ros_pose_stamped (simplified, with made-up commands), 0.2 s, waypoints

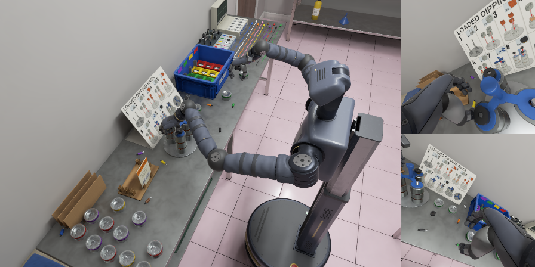R 519 -329 313, 1 9 -100, 100 -10 0, 42, tips 15 18 125, 24 75 126, 6 75 125, -10 40 66, -22 39 60. L 729 76 182, 0 0 -100, -94 -33 0, 38, tips 11 -22 124, 24 -76 126, 7 -76 126, -10 -40 66, -21 -40 59. Base. Camera 116 939 1305, 31 -60 -74, -91 -42 -4
right_pose: {position: {x: 0.5189, y: -0.3293, z: 0.3128}, orientation: {x: -0.739, y: -0.672, z: -0.034, w: 0.032}}
right_gripper: {position: 0.0419}
right_thumb: {thumb_x: 0.0151, thumb_y: 0.0184, thumb_z: 0.1246}
right_index: {index_x: 0.0239, index_y: 0.0752, index_z: 0.1256}
right_middle: {middle_x: 0.0063, middle_y: 0.0754, middle_z: 0.1251}
right_ring: {ring_x: -0.0101, ring_y: 0.0401, ring_z: 0.0662}
right_little: {little_x: -0.0216, little_y: 0.0386, little_z: 0.0598}
left_pose: {position: {x: 0.7286, y: 0.0760, z: 0.1820}, orientation: {x: 0.817, y: -0.577, z: -0.001, w: 0.002}}
left_gripper: {position: 0.0384}
left_thumb: {thumb_x: 0.0111, thumb_y: -0.0223, thumb_z: 0.1235}
left_index: {index_x: 0.0243, index_y: -0.0757, index_z: 0.1258}
left_middle: {middle_x: 0.0067, middle_y: -0.0757, middle_z: 0.1256}
left_ring: {ring_x: -0.0099, ring_y: -0.0402, ring_z: 0.0657}
left_little: {little_x: -0.0212, little_y: -0.0396, little_z: 0.0591}
base: {forward: 0.0000, left: 0.0000, turn_left: 0.000}

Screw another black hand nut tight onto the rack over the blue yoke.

right_pose: {position: {x: 0.5198, y: -0.3306, z: 0.3119}, orientation: {x: -0.739, y: -0.672, z: -0.034, w: 0.033}}
right_gripper: {position: 0.0421}
right_thumb: {thumb_x: 0.0150, thumb_y: 0.0186, thumb_z: 0.1245}
right_index: {index_x: 0.0239, index_y: 0.0759, index_z: 0.1256}
right_middle: {middle_x: 0.0063, middle_y: 0.0755, middle_z: 0.1250}
right_ring: {ring_x: -0.0101, ring_y: 0.0402, ring_z: 0.0657}
right_little: {little_x: -0.0214, little_y: 0.0386, little_z: 0.0599}
left_pose: {position: {x: 0.7336, y: 0.0673, z: 0.1819}, orientation: {x: 0.817, y: -0.576, z: 0.001, w: 0.002}}
left_gripper: {position: 0.0393}
left_thumb: {thumb_x: 0.0211, thumb_y: -0.0213, thumb_z: 0.1245}
left_index: {index_x: 0.0243, index_y: -0.0758, index_z: 0.1258}
left_middle: {middle_x: 0.0067, middle_y: -0.0759, middle_z: 0.1257}
left_ring: {ring_x: -0.0099, ring_y: -0.0401, ring_z: 0.0655}
left_little: {little_x: -0.0217, little_y: -0.0396, little_z: 0.0585}
base: {forward: -0.0001, left: 0.0000, turn_left: 0.000}
